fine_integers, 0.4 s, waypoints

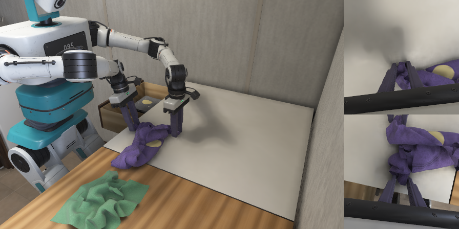R 335 89 815, 26 1 -97, -3 -100 -2, 33. L 518 120 812, 0 0 -100, -12 -99 0, 30. Base. Camera 841 -700 1417, -33 79 -51, 92 38 -1
33455,8898,81496,-31036,536,-4089,3317,51781,12017,81201,-31356,1893,-8,2987,0,0,0

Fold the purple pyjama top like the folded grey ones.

33524,9181,81360,-30946,470,-4112,2514,51757,11977,81200,-31434,1878,42,1978,-57,-6,1
